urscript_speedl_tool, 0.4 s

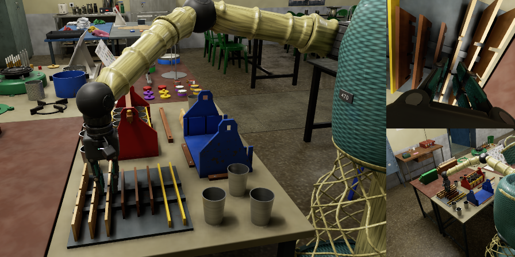R -230 471 709, 0 100 1, -98 0 -20, 22. Base. Camera 1337, -1 41 91, 100 1 0

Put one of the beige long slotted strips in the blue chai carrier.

speedl(in_tool([0.000, 0.001, 0.020, 0.00, 0.00, 0.00]), a=5)
rq_move(205)
set_base([0.000, 0.000, 0.000])
